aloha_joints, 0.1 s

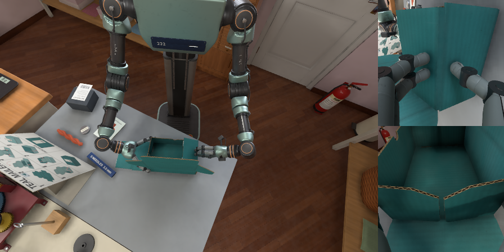R joints 17 10 61 77 -89 -12, 503 -110 46, 3 92 -39, 100 -3 0, 126, tips 0 -86 138, 12 87 137, -12 86 139. L joints 17 13 72 75 -94 -94, 501 129 89, -2 -89 -45, 2 45 -89, 26, tips 0 21 144, 12 -23 146, -12 -22 145. Torso joints 771. Base. Camera 755 36 914, -44 4 -90, -4 100 7
[0.294, 0.224, 1.255, 1.310, -1.642, -1.635, 0.21, 0.000, 0.021, 0.144, 0.012, -0.023, 0.146, -0.012, -0.022, 0.145, 0.302, 0.177, 1.070, 1.337, -1.546, -0.202, 1.00, 0.000, -0.086, 0.138, 0.012, 0.087, 0.137, -0.012, 0.086, 0.139, 0.771, 0.000, 0.000, 0.000]

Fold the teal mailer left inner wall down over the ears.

[0.283, 0.188, 1.342, 1.155, -1.656, -1.564, 0.19, 0.000, 0.021, 0.144, 0.012, -0.021, 0.146, -0.012, -0.020, 0.145, 0.304, 0.174, 1.064, 1.337, -1.545, -0.202, 1.00, 0.000, -0.065, 0.147, 0.012, 0.078, 0.141, -0.012, 0.061, 0.148, 0.771, 0.000, 0.000, 0.000]
